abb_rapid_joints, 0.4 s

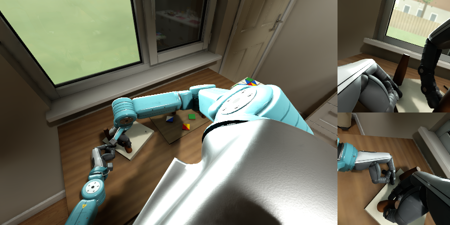R joints 43 49 -54 117 42 -83 51, 422 -220 862, -28 -2 -96, 96 7 -29, 19, tips 14 30 124, 21 64 125, 4 64 125. L joints 38 -6 -69 52 -69 -13 167, 502 -198 809, 13 -88 -46, -99 -6 -16, 0, tips 21 -44 80, 19 -40 121, 6 -43 74. Torso joints 326. Base. Head -57 47. Camera 104 -67 1382, 37 -58 -73, -84 -54 0
T_ROB_R: MoveAbsJ [43.1,49.2,-54.4,117.1,41.9,-83.2,51.1], vmax, fine, tool0;
T_ROB_R: g_MoveTo 18.7;
T_ROB_R: Set_thumb [14.3,30.3,123.9];
T_ROB_R: Set_index [20.7,63.7,124.6];
T_ROB_R: Set_middle [3.9,64.4,125.0];
T_ROB_L: MoveAbsJ [38.1,-6.1,-69.3,52.0,-68.6,-13.1,166.7], vmax, fine, tool0;
T_ROB_L: g_MoveTo 0.0;
T_ROB_L: Set_thumb [20.9,-44.2,80.4];
T_ROB_L: Set_index [19.1,-39.7,120.5];
T_ROB_L: Set_middle [6.2,-43.3,74.2];
Set_torso [326.3];
Set_base [0.0,0.0,0.0];
Set_head [-57.5,46.6];

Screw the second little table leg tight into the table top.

T_ROB_R: MoveAbsJ [39.9,40.0,-50.0,115.8,31.6,-105.5,94.2], vmax, fine, tool0;
T_ROB_R: g_MoveTo 4.4;
T_ROB_R: Set_thumb [15.3,35.2,122.9];
T_ROB_R: Set_index [20.7,60.6,124.1];
T_ROB_R: Set_middle [3.9,62.4,124.5];
T_ROB_L: MoveAbsJ [37.5,-6.3,-69.4,50.9,-70.1,-12.8,167.4], vmax, fine, tool0;
T_ROB_L: Set_thumb [21.5,-44.7,80.7];
T_ROB_L: Set_index [20.0,-33.6,117.5];
Set_base [-0.1,-0.1,0.0];
